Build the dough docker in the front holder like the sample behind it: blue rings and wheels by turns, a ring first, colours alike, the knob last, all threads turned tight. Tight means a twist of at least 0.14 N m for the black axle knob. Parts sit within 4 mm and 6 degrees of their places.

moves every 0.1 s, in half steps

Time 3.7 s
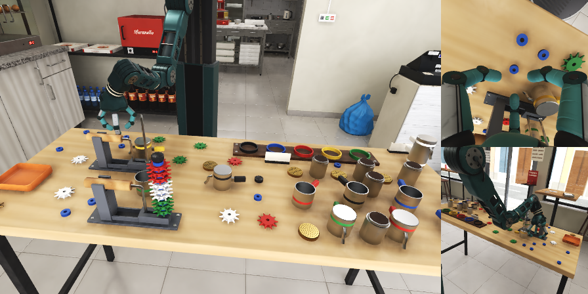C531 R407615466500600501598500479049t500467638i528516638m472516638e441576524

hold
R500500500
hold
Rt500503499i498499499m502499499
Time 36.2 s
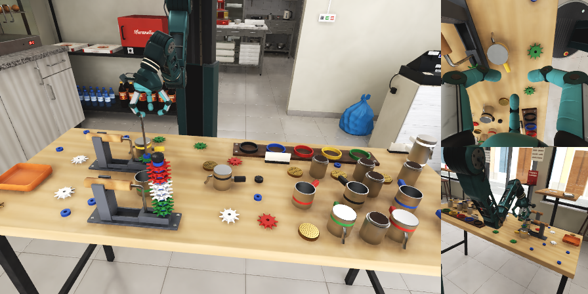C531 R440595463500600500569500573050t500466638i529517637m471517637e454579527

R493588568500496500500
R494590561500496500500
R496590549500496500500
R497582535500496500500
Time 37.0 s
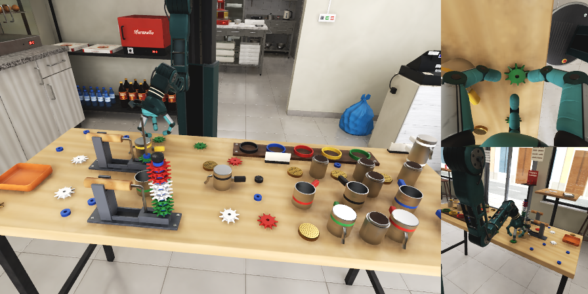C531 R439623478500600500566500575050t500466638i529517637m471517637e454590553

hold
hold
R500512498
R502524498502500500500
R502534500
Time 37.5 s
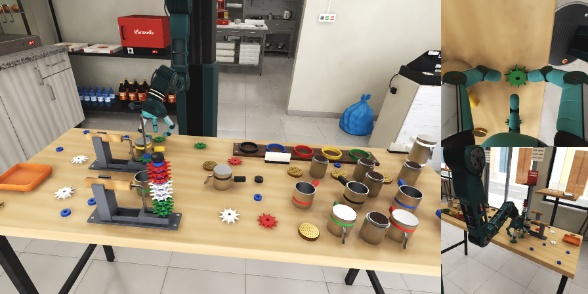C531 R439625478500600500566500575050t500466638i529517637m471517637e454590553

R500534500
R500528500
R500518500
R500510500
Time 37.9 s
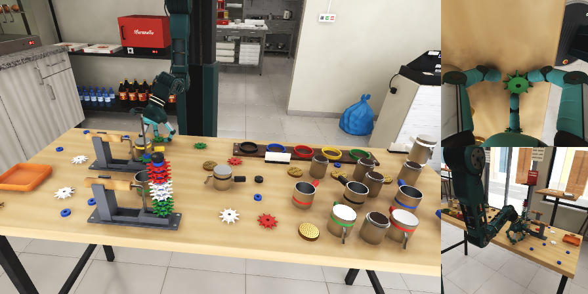C531 R439631478500600501566499575050t500466638i529517637m471517637e454591555

hold
hold
Rt500503499i497498499m503498499
Rt500505499i495497499m505497499
hold
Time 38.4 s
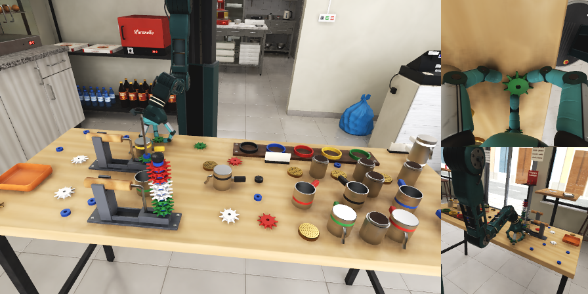C531 R439631478500600500566500575045t500469637i527516637m473516637e454591555

Ri495497500m505497500
Ri499500500m501500500
Rt500504500
Rt500505500
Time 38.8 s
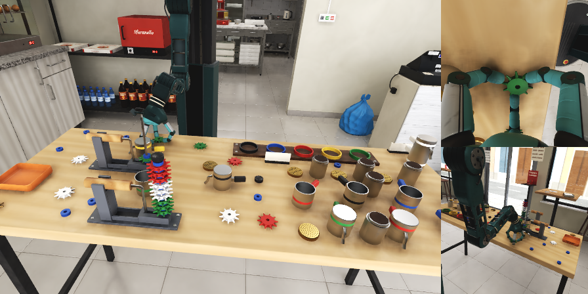C531 R439631478500600500566500575041t500473637i526515637m474515637e454591555

hold
Rt500503500
Rt500502500
Rt500502500
Rt500502500
Rt500502500
Rt500502500
Rt500502500
Rt500502500
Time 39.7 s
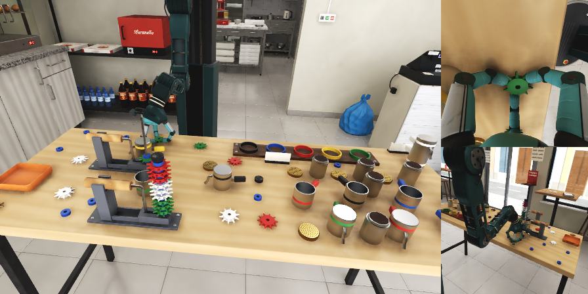C531 R439631478500600500566500575037t500480637i526515637m474515637e454591555

Rt500502500
hold
Rt500502500
hold
Rt500499499i497498499m503498499
Rt500501497i494497497m506497497
Rt500503497i492495496m508495496
Rt500504497
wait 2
R500486500
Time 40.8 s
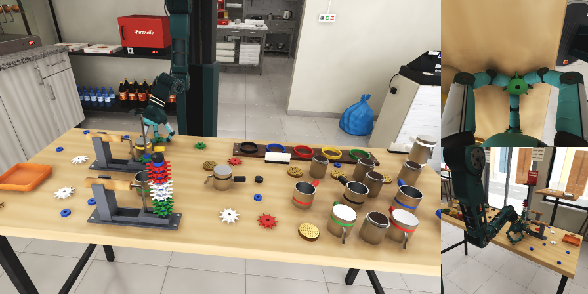C531 R439631478500600501566499575033t500480635i524514636m476514636e454591555

R500468498498500500500
R501440494t500501499i496498498m504498498
R503420490m503498499
R505402479500502500500
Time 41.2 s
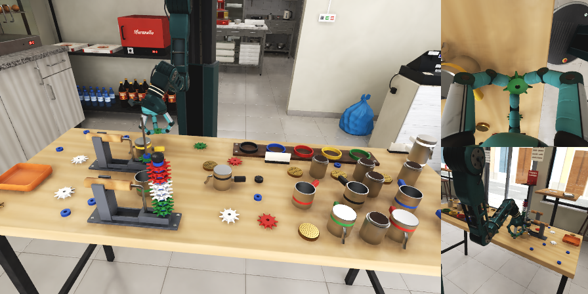C531 R439618477500600499566501575033t500480635i524514636m476514636e454590551

R506398467
R508400455
R511404444502502500500
R513412434
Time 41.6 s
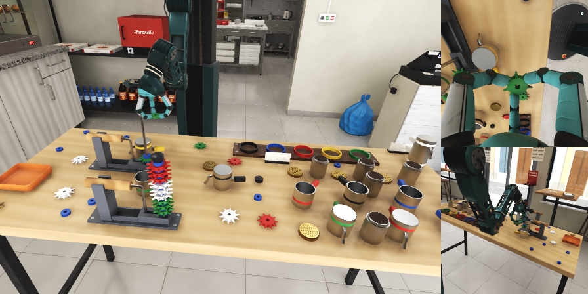C531 R441598467500600500567500574033t500480635i524514636m476514636e454583534

R514418425500498500500
R514422420
R511424416500496500500
R505428415
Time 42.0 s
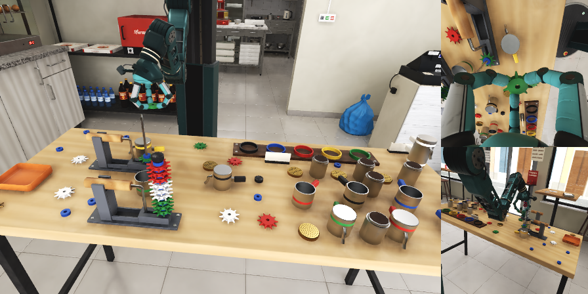C531 R444582450500600500566500576033t500480635i524514636m476514636e455570515

R499432413
R494446410
R494462410
R496480426498502500500
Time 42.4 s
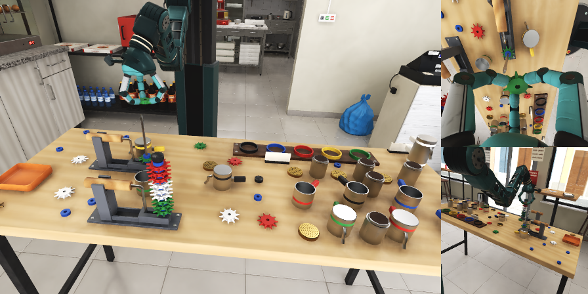C531 R443572432500600501566499575033t500480635i524514636m476514636e455553501

R499488448
R501496474
hold
hold
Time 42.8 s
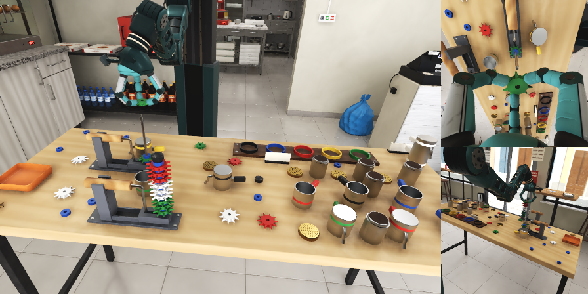C531 R443571427500600500566500575033t500480635i524514636m476514636e455547497

hold
R490516501
R482530504
R484540504
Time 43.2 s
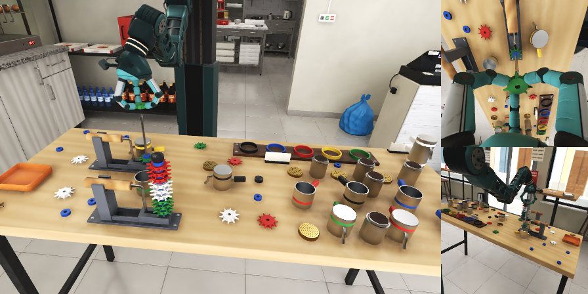C531 R441575428500600500566500575033t500480635i524514636m476514636e454549498

R492540503
R498536502
R500532502
R500530500
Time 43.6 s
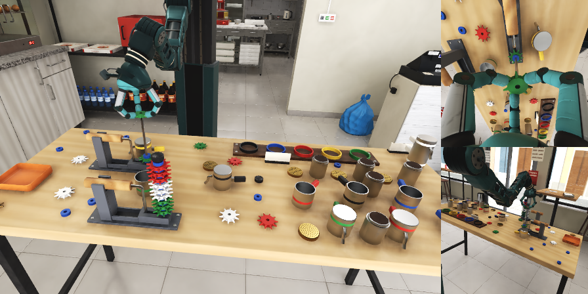C531 R440582428500600500566500575033t500480635i524514636m476514636e453553501

R500538500
R498552500
R500564500
R500568500
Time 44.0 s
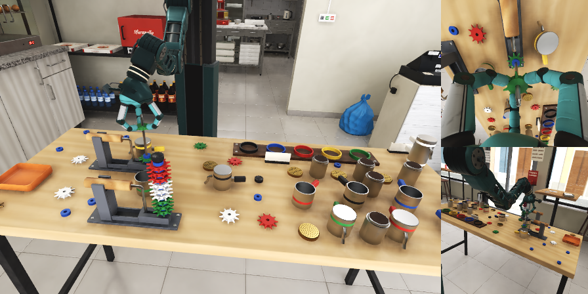C531 R440593428500600500566500575033t500480635i524514636m476514636e453557503

R500562500
R500548500
R500530500
R500514500
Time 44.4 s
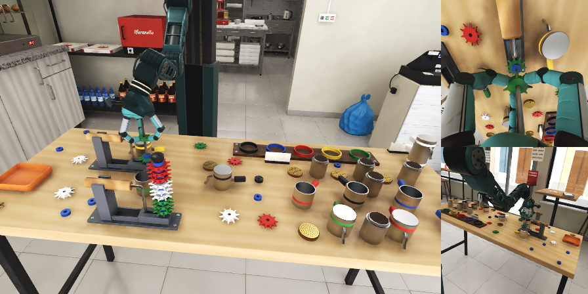C531 R440602428500600500566500575033t500480635i524514636m476514636e453559505

hold
R500500500
hold
Ri497498499
Rt500497500i499499499m501499499
Rt500491502i502501501m497501501
R500498500t500488503i505503502m495503502
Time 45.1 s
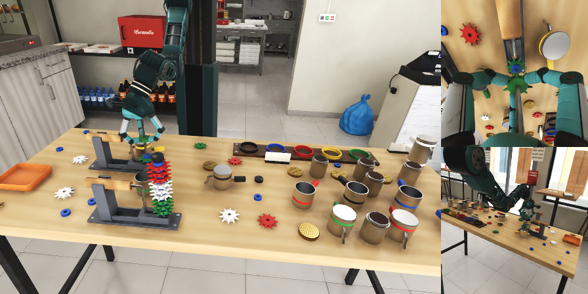C531 R440602428500600500566500575036t500477635i524514636m476514636e453560506

R500494500t500490502i505503502m495503502
R500478500t500494501
R500458500
R500428500
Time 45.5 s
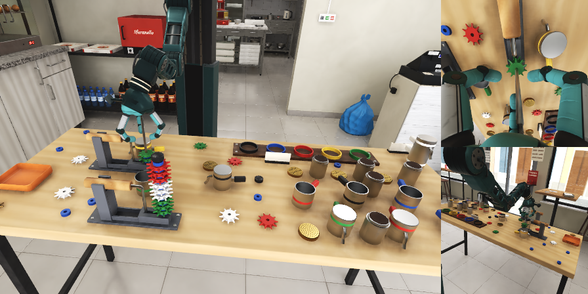C531 R440598428500600500566500575050t500467638i529517638m471517638e453559505

R500408500
R500402500
R494412503
R478430513502502500500
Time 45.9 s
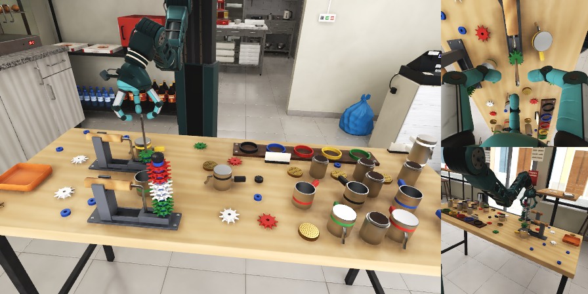C531 R440580428500600499566501575050t500467638i529517638m471517638e453552500

R455450526502504500500
R429480546500506500500
R415506558500508500500
R414536564502510500500
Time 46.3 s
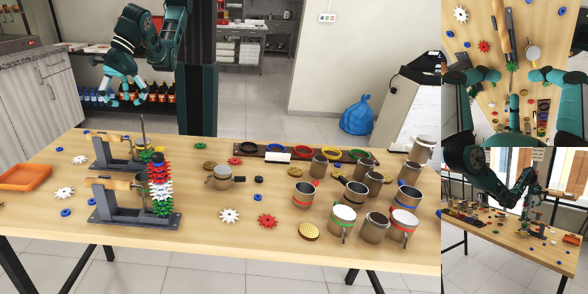C531 R427574436500600499569501572050t500467638i529517638m471517638e446555503

R419556561502510500500
R425574556500508502500
R428578548500508502500
R429582542500508500500
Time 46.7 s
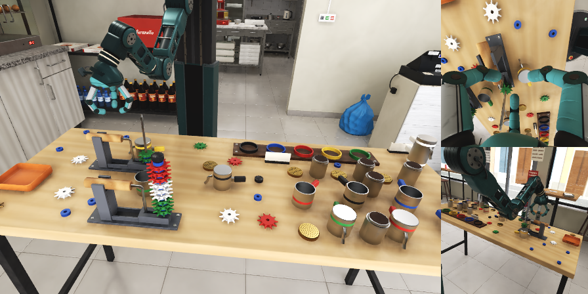C531 R411587448500600500573500568050t500467638i529517638m471517638e439566513

R428584534500508500500
R429592530500508500500
R432594523500508500500
R444596518500506500500
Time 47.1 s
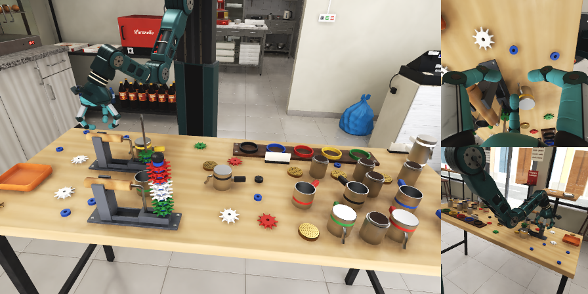C531 R397606454500600500577500564050t500467638i529517638m471517638e434572522

R457592512500504502500
R475580509
R488556504498502502500
R498528500
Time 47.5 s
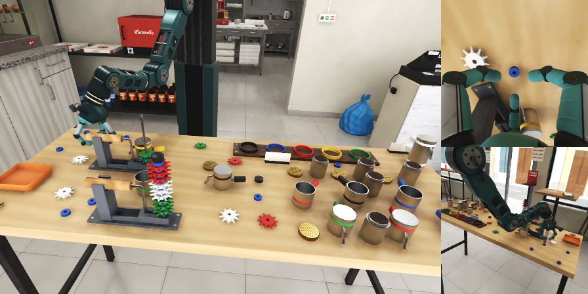C531 R391622456500600500579500562050t500467638i529517638m471517638e432575526

R500510500
hold
hold
R500510500t500503499i498499499m502499499
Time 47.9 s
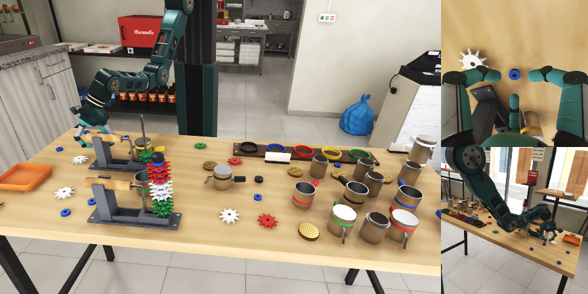C531 R391623456499600500579501562050t500467638i529517638m471517638e433575526

R500520502500500498500t500506499i496498499m504498499
R500524502t500505499
R500520500i497498499m503498499
R500518500i497498499m503498499
